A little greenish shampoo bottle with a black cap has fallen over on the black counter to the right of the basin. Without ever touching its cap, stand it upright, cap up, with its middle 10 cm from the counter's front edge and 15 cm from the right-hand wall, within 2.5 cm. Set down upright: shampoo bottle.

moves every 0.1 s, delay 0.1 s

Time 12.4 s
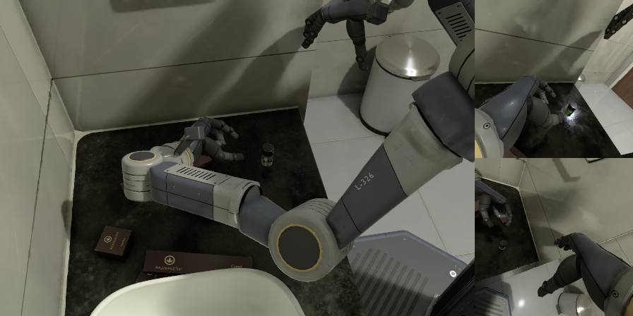C553 R542644421500600500419500559096t515488623i521606624m504606625r487607622l472604602e614649393 L494681396577561518519506402023t516480624i515427625m507456574r490460566l479461560e521638321

hold
L502500500
hold
hold
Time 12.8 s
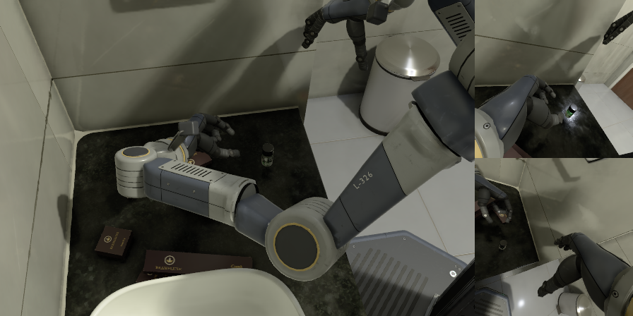C553 R542644421500600500419500559096t515488623i521606624m504606625r487607622l472604602e614649393 L493679395577561518519506402023t516480624i515427625m507456574r490460566l479461560e520637321

hold
hold
hold
hold
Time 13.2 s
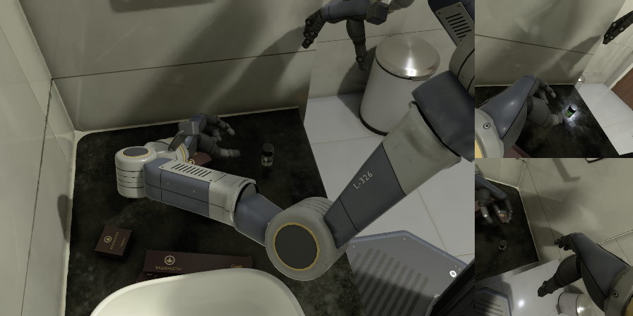C553 R542644421500600500419500559096t515488623i521606624m504606625r487607622l472604602e614649393 L493679395577561518519506402023t516480624i515427625m507456574r490460566l479461560e520637321

hold
hold
hold
hold
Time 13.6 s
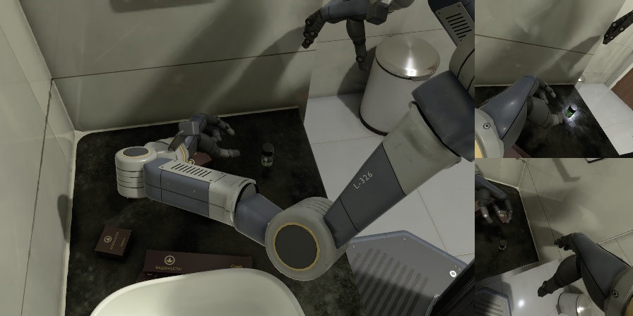C553 R542644421500600500419500559096t515488623i521606624m504606625r487607622l472604602e614649393 L493679395577561518519506402023t516480624i515427625m507456574r490460566l479461560e520637321

done
